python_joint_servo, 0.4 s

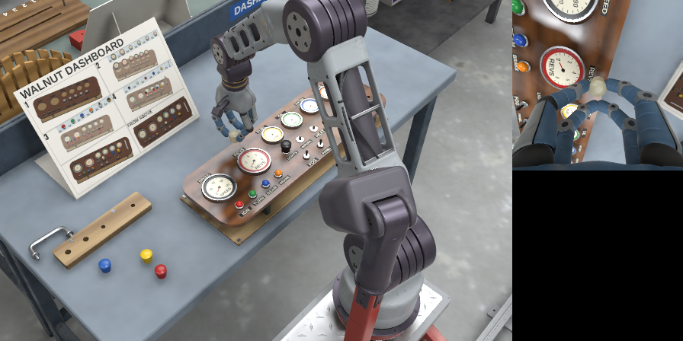R joints 13 29 105 -1 45 -28, 791 -126 125, 0 -1 -100, 97 26 0, 19, tips 18 -17 146, 18 18 146, -18 5 145, -18 -5 146. Torso joints 441. Base. Camera 0 626 1184, 46 -48 -74, -72 -69 0
arm.servo_j([0.233, 0.510, 1.837, -0.011, 0.794, -0.485])
arm.gripper.move(0.019)
arm.move_thumb(0.018, -0.017, 0.146)
arm.move_index(0.018, 0.018, 0.146)
arm.move_middle(-0.018, 0.005, 0.145)
arm.move_ring(-0.018, -0.005, 0.146)
torso.move(0.441)
base.move(0.000, 0.000, 0.000)

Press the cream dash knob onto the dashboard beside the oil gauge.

arm.servo_j([0.439, 0.440, 1.926, -0.013, 0.777, -0.527])
arm.gripper.move(0.004)
arm.move_thumb(0.018, 0.007, 0.134)
arm.move_index(0.018, -0.016, 0.129)
arm.move_middle(-0.018, -0.026, 0.124)
arm.move_ring(-0.018, 0.026, 0.125)
